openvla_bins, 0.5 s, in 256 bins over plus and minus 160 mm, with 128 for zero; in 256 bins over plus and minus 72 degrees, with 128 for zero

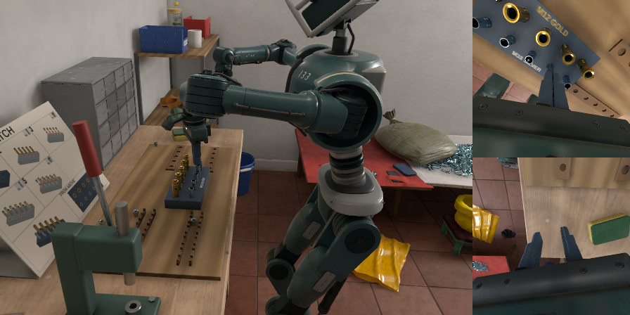R -51 -178 1472, -2 91 42, -98 6 -19, 32. L -120 8 1166, 2 91 42, -36 -39 85, 0. Base. Camera 598, 3 -91 -42

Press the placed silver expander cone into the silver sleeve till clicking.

128 128 128 128 128 128 73 129 132 130 128 127 130 12 128 128 128
